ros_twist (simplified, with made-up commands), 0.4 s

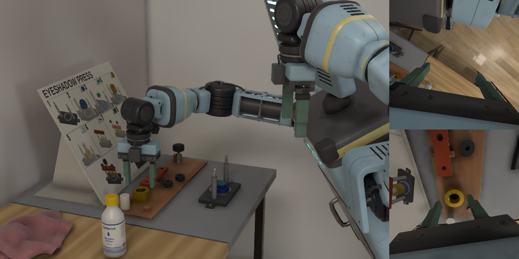R 615 -191 64, 0 0 -100, -96 27 0, 61. L 283 231 370, 0 0 -100, 0 100 0, 110. Base. Camera 518 1249 693, -4 -95 -31, -100 4 -1

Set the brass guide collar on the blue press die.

right_twist: {linear: {x: 0.001, y: 0.002, z: -0.066}, angular: {x: 0.00, y: 0.00, z: 0.00}}
right_gripper: {position: 0.061}
left_twist: {linear: {x: 0.000, y: 0.000, z: 0.000}, angular: {x: 0.00, y: 0.00, z: 0.00}}
left_gripper: {position: 0.110}
cmd_vel: {linear: {x: 0.000, y: 0.000}, angular: {z: 0.000}}
